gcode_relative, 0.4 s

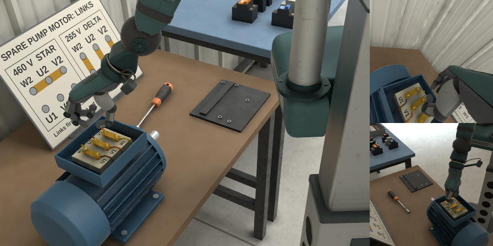R 24 582 247, -11 5 -99, 11 99 4, 8, tips 17 30 107, 18 63 108, 6 44 74. Base. Camera -720 336 868, 77 5 -64, 1 -100 -6

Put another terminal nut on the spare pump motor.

G91 G1 X63.3 Y-60.6 Z3.5 A-0.4 B-1.6 C-5.6 S10.0
M100 (thumb) 0.9 -0.7 -0.3
